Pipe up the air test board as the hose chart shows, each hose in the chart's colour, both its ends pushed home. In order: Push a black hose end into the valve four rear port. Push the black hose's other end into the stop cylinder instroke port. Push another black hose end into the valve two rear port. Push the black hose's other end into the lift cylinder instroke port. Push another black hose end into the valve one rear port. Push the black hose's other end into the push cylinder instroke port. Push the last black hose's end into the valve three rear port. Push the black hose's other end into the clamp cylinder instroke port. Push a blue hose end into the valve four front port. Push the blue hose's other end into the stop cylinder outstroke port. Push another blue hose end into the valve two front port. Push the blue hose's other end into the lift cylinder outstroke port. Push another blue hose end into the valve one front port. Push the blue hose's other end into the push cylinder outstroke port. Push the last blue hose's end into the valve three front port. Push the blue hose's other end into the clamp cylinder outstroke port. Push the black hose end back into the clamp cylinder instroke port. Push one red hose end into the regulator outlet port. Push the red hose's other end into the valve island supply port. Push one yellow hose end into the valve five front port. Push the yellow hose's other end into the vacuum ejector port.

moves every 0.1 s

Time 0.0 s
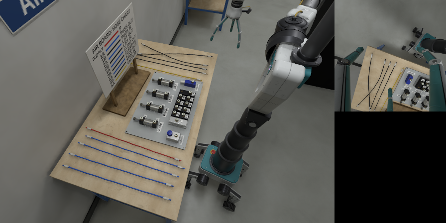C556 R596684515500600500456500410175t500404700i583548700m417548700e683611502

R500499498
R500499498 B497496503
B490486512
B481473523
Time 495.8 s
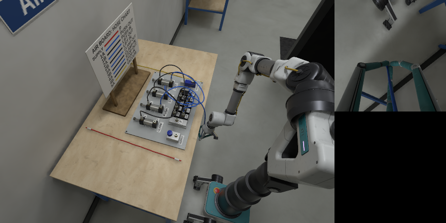C556 R563814408482598505402482503008t500488699i507504699m491506699e611666439

Rt500490500i512507500m491505500
hold
hold
hold
hold
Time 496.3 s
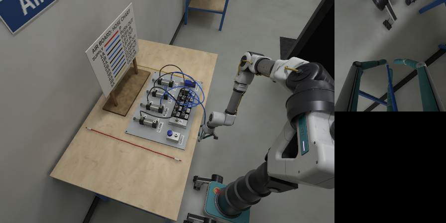C556 R563814408482598505402482503026t500480699i517510699m483510699e611666439

R503494499
R506488498
R511478500
R516469502501499500500
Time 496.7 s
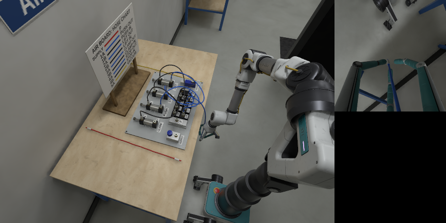C556 R565809408482598505402482503026t500480699i517510699m483510699e613664440

R519462508
R522457514501498500500e525462519
R522454521500497500500
R523453525500496500500
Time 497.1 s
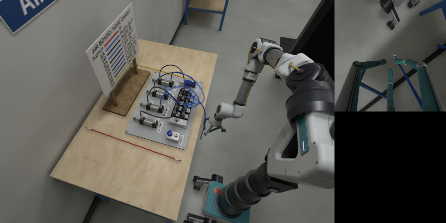C556 R573795413482598506402482500026t500480699i517510699m483510699e621652446

R523453527500496500500
R524453526501497500500
R522457524501497500500
R519462522501497500500
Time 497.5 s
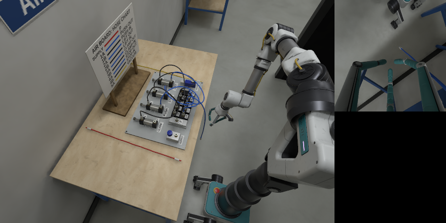C556 R580780423482598506402482496026t500480699i517510699m483510699e634636450

R514471516
R508480510
R504489505
hold
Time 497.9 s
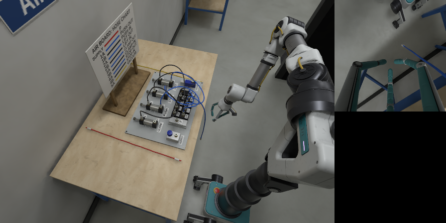C556 R583774426481598505402482495026t500480699i517510699m483510699e641629450

R501498500
hold
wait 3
R496506494
R492515487500501500500
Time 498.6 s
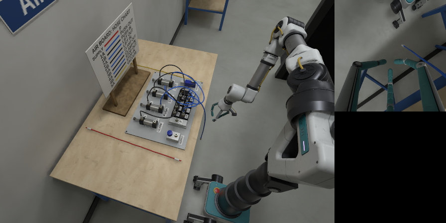C556 R583775426481598506402482495026t500480699i517510699m483510699e641629450

R485526479500502500500
R480534473499503500500
R477540469499504500500e459543495
R476543467499505500500
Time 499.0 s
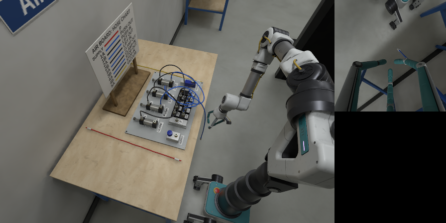C556 R576787417482598505402482499026t500480699i517510699m483510699e630640449

R476544469500504500500
R479543472500504500500
R485538479
R490530486
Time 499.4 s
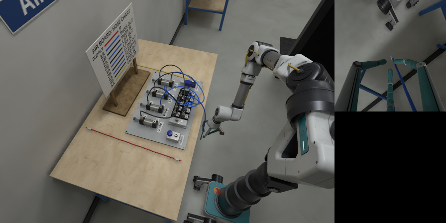C556 R569802408482598506402482503026t500480699i517510699m483510699e618656445

R495520493
R498512497
hold
hold
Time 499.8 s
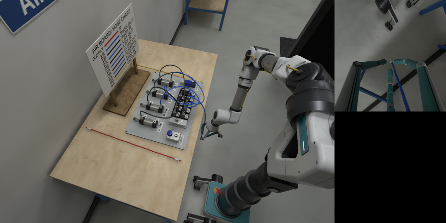C556 R568806408482598506402482503026t500480699i517510699m483510699e616661442

hold
hold
R500499499
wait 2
R498502500
R496506500
R493511501e491507496
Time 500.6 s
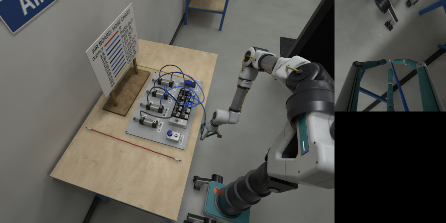C556 R567808408482598506402482503026t500480699i517510699m483510699e615661442

R491514502e490509494
R491515502e490509494
R493513501t500503500i498499500m502499500
R495509501t500502499i498499499m502498499
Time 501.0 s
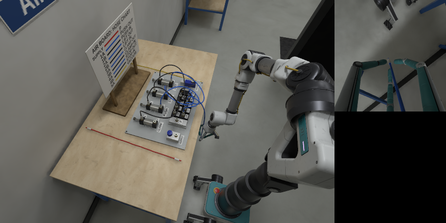C556 R564813408482598506402482503024t500482699i516509699m484509699e611665440

R497505500t500504499i494497499m505497499
Rt500503500i497498500m503499500
Rt500502500i497498499m503498499
Rt500499501i500500501m500500501
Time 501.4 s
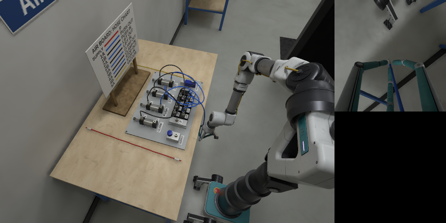C556 R564814409482598506402482503015t500485699i512507698m488507698e611666439

Rt500503501i498499501m502498501
Ri498499501m502499501
Rt500505500i496498500m504498500
Rt500506500i496497500m505498500
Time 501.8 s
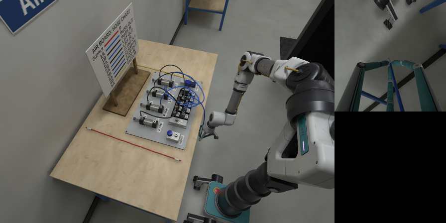C556 R564814409482598506402482503008t500490700i509505699m491505700e611666439

Rt500506500i496497500m504498500
Rt500506500i499500500m505497500
Rt500504498i495497498m505497498
Rt500506497i492495497m508495497
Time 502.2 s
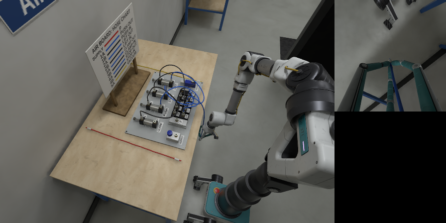C556 R564814409482598506402482503004t500493700i508505700m493505700e611666439

hold
hold
R505486499500499500500
R510472499500498500500t500507498i491495497m508495497
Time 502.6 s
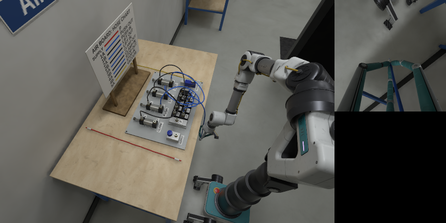C556 R564812409482598506402482502004t500493700i508505700m493505700e611665439

R517453499500496499500m509495497
R522440497500495498500e524455522
R525430497500494497500i490494496m509494496e530447523
R525424498500493497500t500508497m510494496e541445519
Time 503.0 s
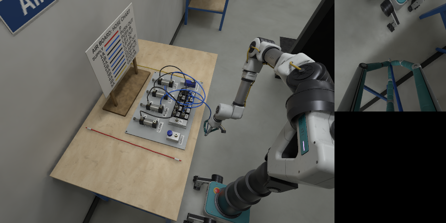C556 R572792408484599505401484496004t500493700i508505700m493505700e619652446

R523422504500492496500i489494496
R519421511499491495500t500509497m511493496
R513422519497490492500
R508422524494490490500
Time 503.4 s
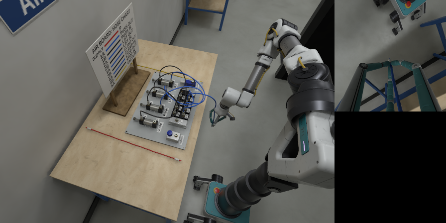C556 R578765413490599502401490486003t500493700i508504700m493505700e635632451

R505423527492489489500
R504423528491489489500
R498423526492488490500m511493495
R492422525494487492500
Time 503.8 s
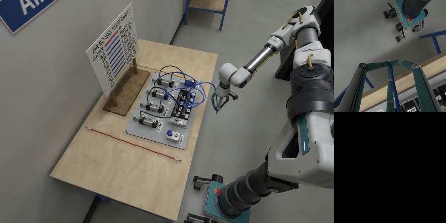C556 R579739422501600492403499474003t500493700i508504700m493505700e651617448

R484422524497486495500
R478423524500485498500e514495496
R473423523503484501500
R471424523504483503500
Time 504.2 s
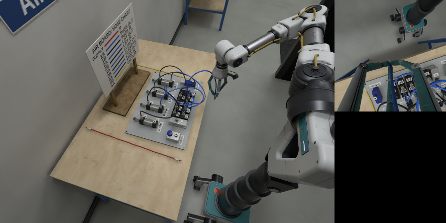C556 R572713431504600493410500457003t500494700i508504700m492505700e656614446

R469426523505480504500
R466429523505477504500
R462433522505472503500
R459439521503468502500
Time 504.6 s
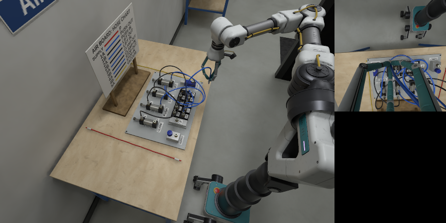C556 R560690440500600499426499433003t500494700i508504700m492505700e652614447

R456451516502463501500
R454463510501459500500
R452476504501456500500
R451486499500454500500
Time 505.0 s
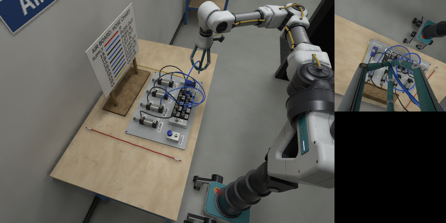C556 R544678444500600500466500406003t500494700i508504700m492505700e637615452

R450492497500453500500
R450494495500452501500
R450495494501452501500
R451496492501452501500e452495500
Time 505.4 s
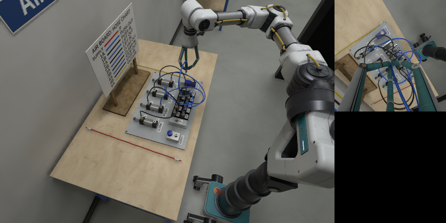C556 R529676443500600499514499401003t500494700i508504700m492505700e619617453

R452498486501453501500e453493498
R453500477501455501500e454494495
R456505462501457501500e454500493
R458509449500460501500
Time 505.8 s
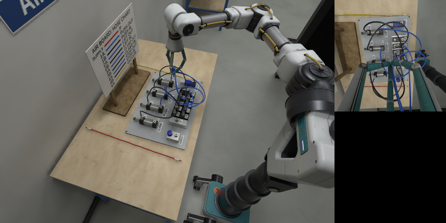C556 R510677434500600500568500427003t500494700i507504700m492505700e602615452

R459512438500462501500
R461514431500463500500t500506498i492496497m509494497
R462516429500465500500
R464518431500467500500e450507479
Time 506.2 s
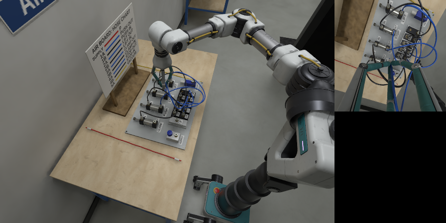C556 R496683412501600500593499462003t500494700i508504700m492505701e583618446

R468525438500472501500
R473532448500478501500
R480542462500486501500i491496497
R486549475m509494496e486531488
